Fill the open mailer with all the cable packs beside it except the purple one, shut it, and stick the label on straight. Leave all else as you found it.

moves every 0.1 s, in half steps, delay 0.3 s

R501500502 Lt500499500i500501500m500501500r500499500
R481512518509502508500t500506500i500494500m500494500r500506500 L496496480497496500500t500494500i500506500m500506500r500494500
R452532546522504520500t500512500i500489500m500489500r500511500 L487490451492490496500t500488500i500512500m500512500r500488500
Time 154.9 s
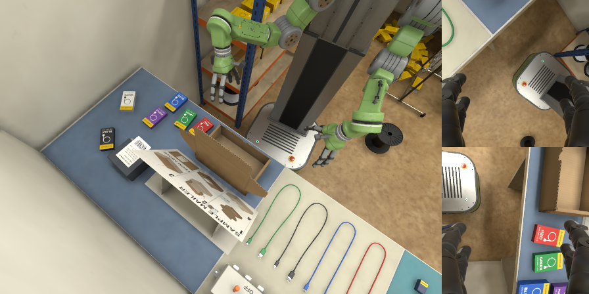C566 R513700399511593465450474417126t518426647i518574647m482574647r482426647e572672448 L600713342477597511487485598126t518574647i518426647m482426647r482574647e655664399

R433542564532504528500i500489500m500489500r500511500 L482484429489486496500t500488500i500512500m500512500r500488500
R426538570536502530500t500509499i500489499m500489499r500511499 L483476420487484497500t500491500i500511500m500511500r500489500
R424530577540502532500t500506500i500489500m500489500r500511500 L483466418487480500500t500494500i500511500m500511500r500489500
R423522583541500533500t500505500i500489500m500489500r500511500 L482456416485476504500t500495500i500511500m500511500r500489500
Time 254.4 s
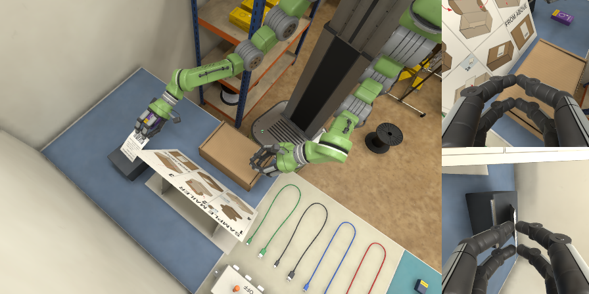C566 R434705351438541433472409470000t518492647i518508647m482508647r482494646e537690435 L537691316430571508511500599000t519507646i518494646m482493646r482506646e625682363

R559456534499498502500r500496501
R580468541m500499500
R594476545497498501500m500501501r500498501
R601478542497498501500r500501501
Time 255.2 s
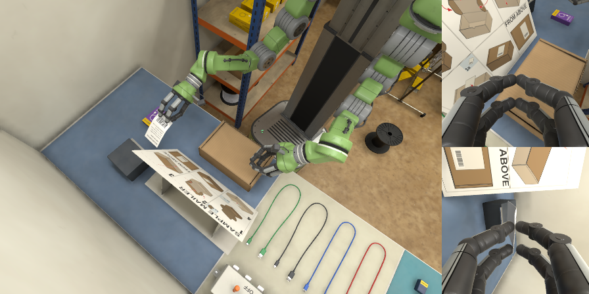C566 R463693364439539431474408471000t518492647i518508647m482508647r482490648e558703447 L537690316430571508511500599000t519507646i518494646m482493646r482506646e625682363

R600502490497496501500r500503497
R598506482m500498499r500498499
R596510474499496502500m500496498r500495499
R594512469m500495498r500492501
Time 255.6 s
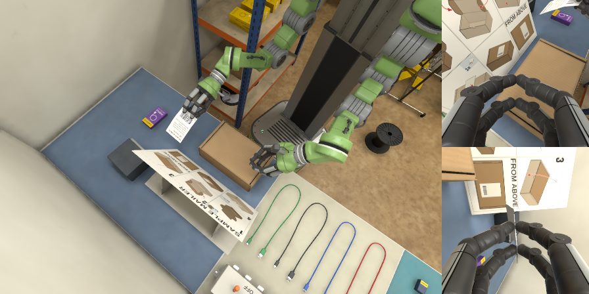C566 R485692365439537430475407472000t518492647i518508647m482510647r482496646e572707455 L537690316430571508511500599000t519507646i518494646m482493646r482506646e625682363

R594514469497498501500r500492501
R592512468497498501500m500500501r500493502e527510518
R592512468497496501500m500502501r500498503e518512513 Le498500499
R590514468499496502500r500506501
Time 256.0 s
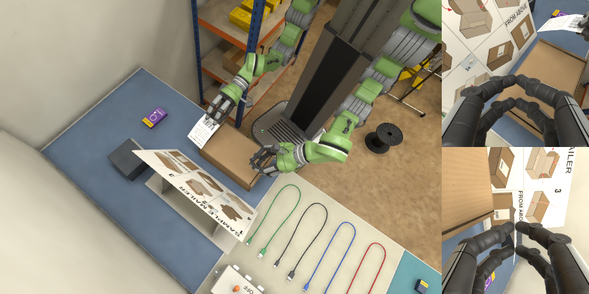C566 R505695359440536429477407472000t518492647i518508647m482506646r482489646e581709460 L537690316430571508511500599000t519507646i518494646m482493646r482506646e625682363

R577510475r500507501
R559506481m500501500r500509499
R532504488498498499500r500510497
R511500497r500509496
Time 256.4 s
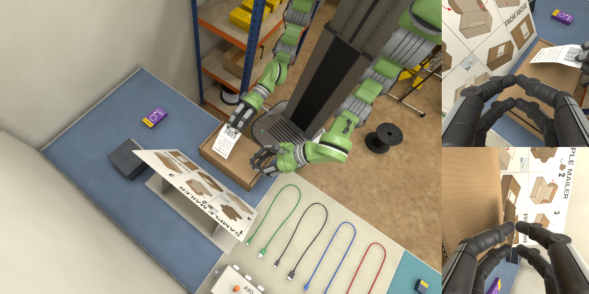C566 R524698352441535428478406473000t518492647i518508647m482507647r482490648e584711462 L537691316430571508511500599000t519507646i518494646m482493646r482506646e625682363

Rr500505497
Rr500499498
Rm500496499r500494499
Rm500495499r500493500
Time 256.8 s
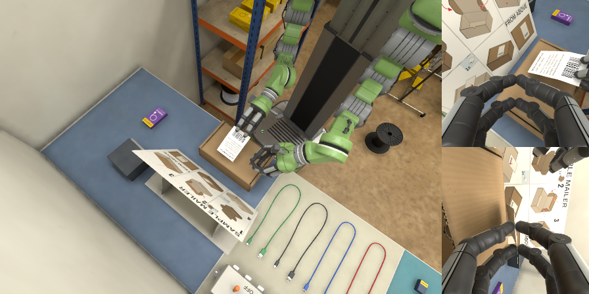C566 R528698350441534427478406473000t518492647i518508647m482510647r482496647e585711462 L537690316430571508511500599000t519507646i518494646m482493646r482506646e625682363

Rm500495499r500492501 Lt500497499
Rm500499500r500493502
Rm500502501r500497502
Rr500502502
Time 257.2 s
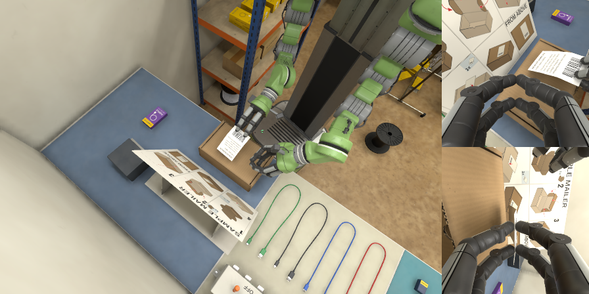C566 R528698350441535427478406473000t518492647i518508647m482506646r482490646e585711462 L537690316430571508511500599000t519507646i518494646m482493646r482506646e625682363

Rr500507501
Rm500501500r500508500
Rr500510498
Rr500510496
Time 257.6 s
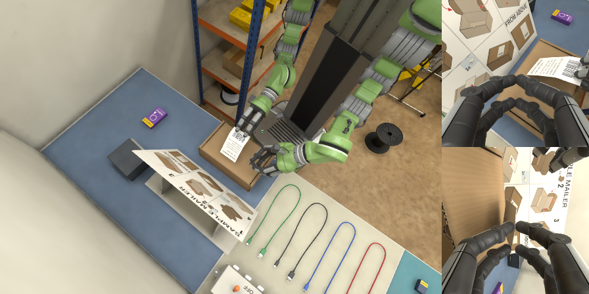C566 R528698350441535427478406473000t518492647i518508647m482507647r482488648e585711462 L537690316430571508511500599000t519507646i518494646m482493646r482506646e625682363

Rr500506496 Lt500498499
R501504503m500499499r500500498 L488500509r500496498
R499516502501502503500m500497498r500495499 L462506522
R499524502501504503500r500493500 L436514535i500503499
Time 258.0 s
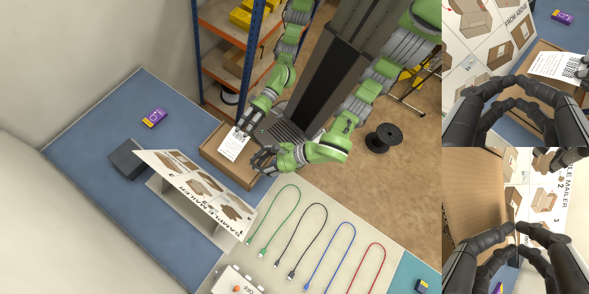C566 R528698350441535427478406473000t518492647i518508647m482509647r482496647e585711462 L537690316430571508511500599000t519507646i518494646m482493646r482506646e625682363

R500524500m500496498r500493500 L424520544
R500520500m500499500r500493501 L426524545
R498518499m500501501r500496501 L438526543
R500512500r500501502 L452532539
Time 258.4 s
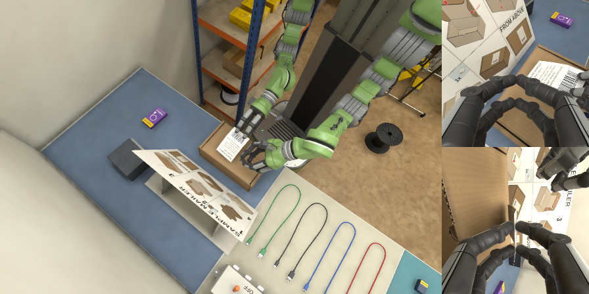C566 R527703350440534428479406473000t518492647i518508647m482507646r482490646e585712463 L525693322430571508511500599000t519507646i518494646m482493646r482506646e620683364

R502504501r500507501 L460538537
Rr500507501 L470542531
Rr500508500 L484542521
Rr500509498 L494538510
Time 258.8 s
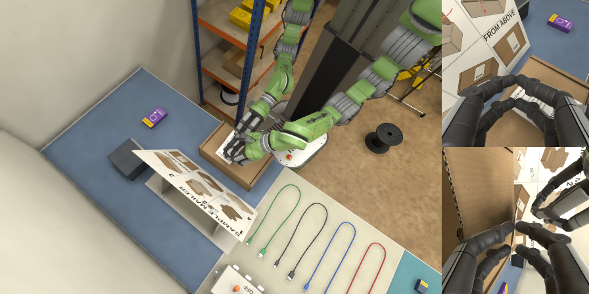C566 R527706350440534428479406473000t518492647i518508647m482507646r482488648e585712464 L513701330430571508511500599000t519507646i518494646m482493646r482506646e615685367

Rr500507496 L500528504
Rr500502498 L503522502
Rr500495499 L503518502500502500500
Rm500497499r500493500 L502514501t500497499r500497499
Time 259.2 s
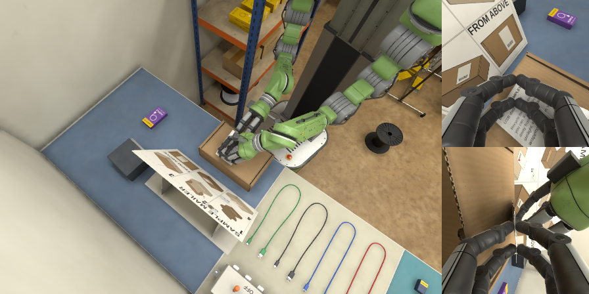C566 R527706350440534428479406473000t518492647i518508647m482509647r482495648e585712464 L511709333430571508511500599000t519507646i518494646m482493646r482506646e616688369

Ri500500499m500497499r500493499 L502512501500500500500
Rm500499500r500495499 Li500504498
Rr500498499
Rt500501499m500501500r500503499 Lm500503499
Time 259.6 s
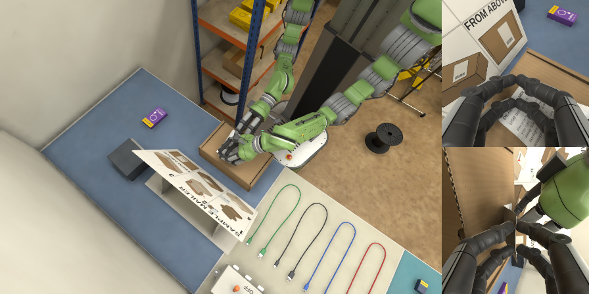C566 R527706350440534428479406473001t518491647i518508647m482508647r482490647e585712464 L511710333430570508512500599000t519507646i518494646m482494645r482507646e616688369

Rr500507500
R498498503t500502498r500507501 Lr500497499
R494498506500498500500r500507501
R493498508t500503499r500507500 Lm500502499
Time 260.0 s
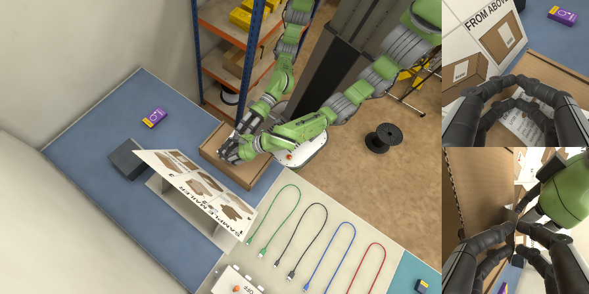C566 R527706350440534428479406473001t518492647i518508646m482507646r482488646e585712464 L511710333429570508512501599000t519507646i518494646m482494645r482507646e616689369

R497498505500498500500t500503500 Lt500498499i500503499
R498498503t500503501r500504498 Lr500497499
Rt500502501i500499501m500497500r500501498
Rt500500501i500498501m500496499r500495499
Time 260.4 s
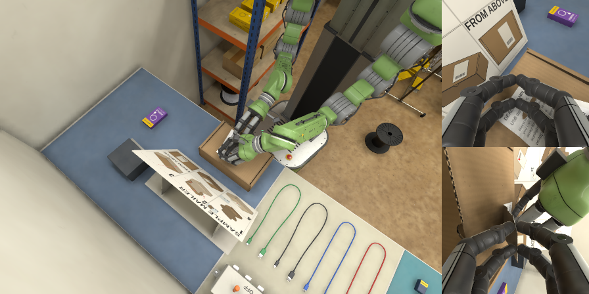C566 R526706351441534427479406473000t519493646i518509646m482509647r482494648e585712465 L511711333429570508512500599000t519507646i518494646m482494645r482507645e616689369

R502500501
Rt500487500i500507499m500507499r500492500
Rt500491497i500507499m500507499r500493499
Rt500491497m500508500r500493499
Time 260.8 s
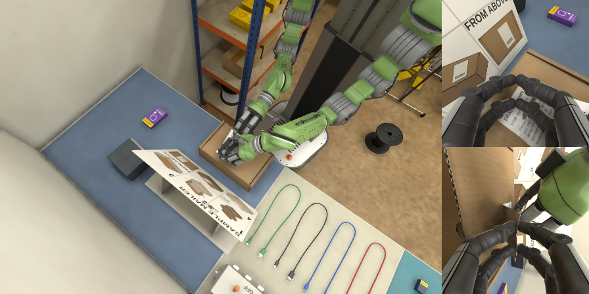C566 R526705351441534427479406473000t519494647i518509648m482507647r482491647e585712465 L511711333429570508512500599000t519507646i518494646m482494645r482507645e616689369

Rt500491497i500508500m500510501r500493499
Rt500488498i500510500m500511501r500491500
Rt500483500i500510500m500511501r500488501
Rt500484503i500511501m500511501r500484503 Lr500498499
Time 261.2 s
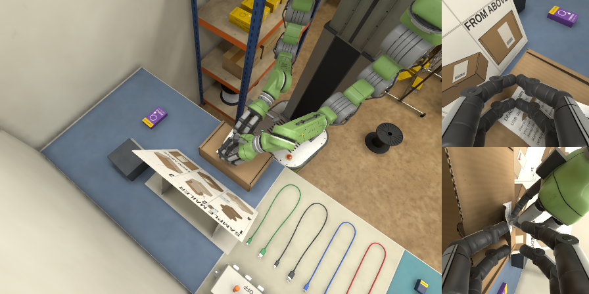C566 R526705351441534427479406473016t519484645i518515647m482514646r482485646e585712465 L511711333429570508512500599000t519507646i518494646m482494645r482507645e616689369

hold
hold
Rt500512501m500503500r500508500
Rr500512500 Lm500501500
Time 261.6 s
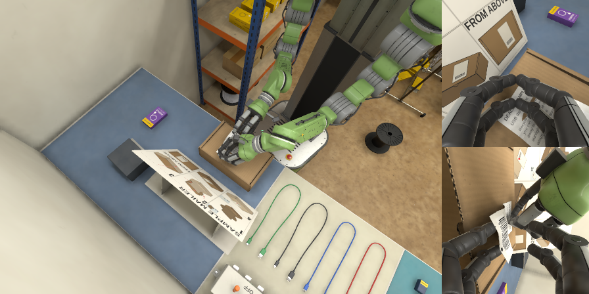C566 R526705351441534427479406473045t518465646i518527647m482526647r482471647e585712465 L511711333429570508512500599000t519507646i518494646m482494645r482507645e616689369

Rr500511499
Rr500507499
Rr500504499
hold
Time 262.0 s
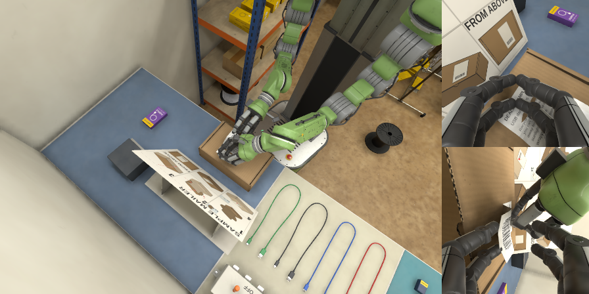C566 R526705351441534427479406473039t518475647i518530648m482530647r482476648e585712465 L511711333429570508512500599000t519507646i518494646m482494645r482507645e616689369

R501500498
hold
hold
hold
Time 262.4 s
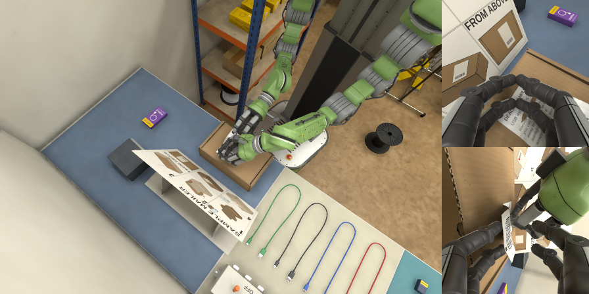C566 R526706351441534427479406473038t518476647i518530648m482530647r482480647e585712465 L511711333429570508512500599000t519507646i518494646m482494645r482507645e616689369

R502486497
R503476495498500499500 Lt500497499
R504480498
L502510501
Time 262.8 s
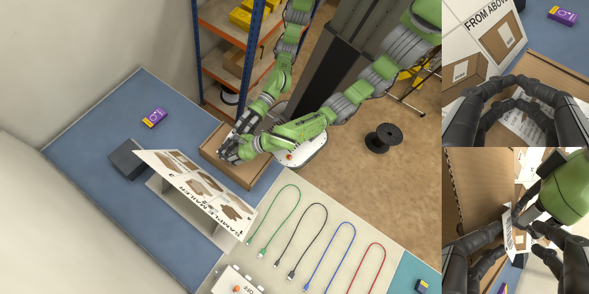C566 R526705350441534427479406473038t518476647i518530648m482530647r482480647e585712464 L511711333429570508512500599000t519507646i518494646m482494645r482507645e616689369

hold
hold
hold
Rt500490499i500503499m500502499r500495500
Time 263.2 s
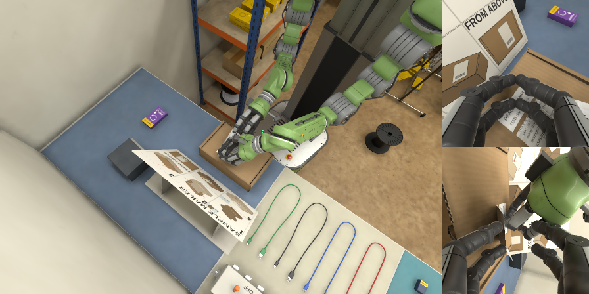C566 R526702350441534427479406473038t518476647i518530648m482530647r482479648e585712463 L511711333429570508512500599000t519507646i518494646m482494645r482507645e616689369

Rt500482499r500487501
R500500500r500486501
Rt500490500r500484502
Rr500484500
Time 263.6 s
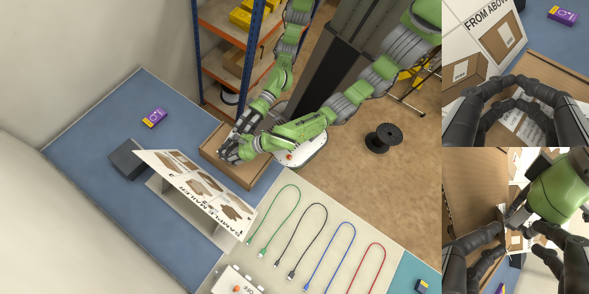C566 R526702350441534427479406474048t518467647i518532647m482531647r482475648e585712463 L511711333429570508512500599000t519507646i518494646m482494645r482507645e616689369

Rr500486500 Lt500498499
Rr500489498
Rr500491498
Rr500495497
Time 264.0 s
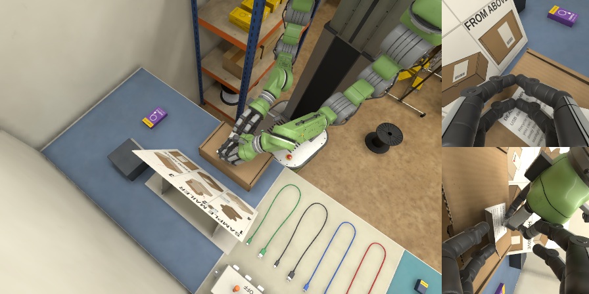C566 R526702350441534427479406474059t518458647i518533647m482532646r482458649e585712463 L511711333429570508512500599000t519507646i518494646m482494645r482507645e616689369

Rr500500498
Rr500506499
Rr500512501
Rt500510500r500511500
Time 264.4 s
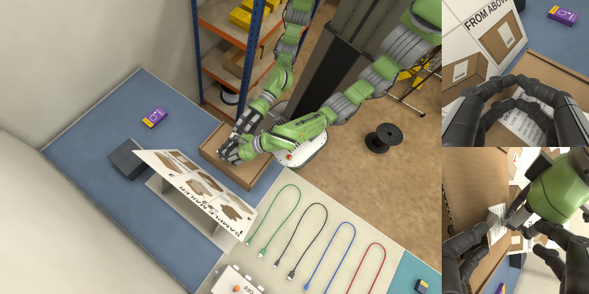C566 R526702350441534427479406473059t518457647i518533647m482532646r482452647e585712463 L511711333429570508512500599000t519507646i518494646m482494645r482507645e616689369

Rt500520500r500512500
Rt500519500r500512500
Rt500513500r500511500
Rr500510500 Lr500498500
